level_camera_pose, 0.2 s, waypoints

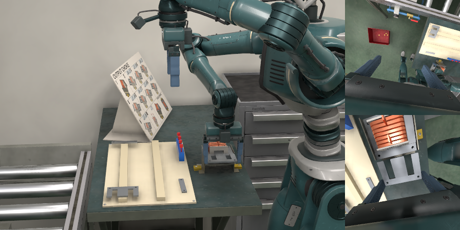R 152 716 1711, -1 100 7, 100 0 6, 96. L -2 346 1354, 0 100 0, -7 0 100, 110. Base. Camera 788, 0 31 95, 100 1 0
R538679678499600507600500506096 L499587588500600500493500600110 B500500500

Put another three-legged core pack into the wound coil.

R538679681500600507600500506086 L499586589 B499500500
